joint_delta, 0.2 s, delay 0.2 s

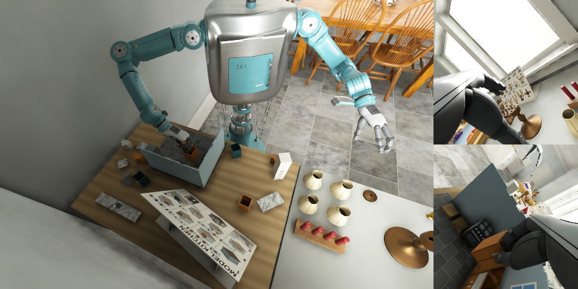R joints 16 85 -42 111 117 -28 -76, 387 -341 165, 26 5 -97, 38 91 14, 0, tips 16 41 125, 24 55 125, 6 53 126. L joints 16 47 -7 119 16 -57 37, 546 359 303, 52 5 -85, -85 -8 -52, 96, tips 15 12 123, 21 -106 124, 4 -106 125. Torso joints 389. Base. Camera 897 -198 917, -57 1 -82, 10 99 -6

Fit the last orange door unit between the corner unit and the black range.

R483395485413448501461500t502513496i499494497m500493497 L499500500500500501500500 B500500500
